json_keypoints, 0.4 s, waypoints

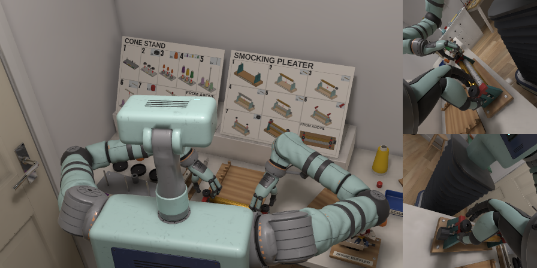R 373 -148 912, 0 1 -100, -76 66 0, 39, tips 13 14 104, 20 65 105, 5 65 105. L 411 40 913, 1 0 -100, 20 98 0, 39, tips 13 -14 104, 20 -65 105, 6 -65 105. Base. Camera -598 -271 1998, 75 23 -63, 22 -97 -9
{"right": {"points": [373.4, -148.6, 1031.8, 395.7, -167.2, 911.7, 351.2, -128.6, 911.9], "thumb": [12.7, 13.5, 104.1], "index": [20.1, 65.2, 105.1], "middle": [5.2, 65.0, 105.2]}, "left": {"points": [410.5, 40.3, 1032.9, 417.0, 68.7, 912.8, 405.6, 11.3, 912.9], "thumb": [13.1, -13.8, 104.3], "index": [20.3, -64.8, 105.3], "middle": [5.7, -65.2, 105.1]}, "base": [0.0, 0.0, 0.000]}

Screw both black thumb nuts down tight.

{"right": {"points": [372.9, -148.1, 1032.1, 390.9, -163.5, 912.2, 355.7, -133.0, 912.0], "thumb": [12.7, 18.5, 104.1], "index": [20.1, 58.0, 105.1], "middle": [5.2, 56.9, 105.2]}, "left": {"points": [410.5, 40.7, 1032.7, 415.7, 62.6, 912.7, 406.7, 18.2, 912.7], "thumb": [13.2, -20.6, 104.3], "index": [20.3, -56.7, 105.3], "middle": [5.7, -57.1, 105.1]}, "base": [-0.1, 0.0, 0.000]}
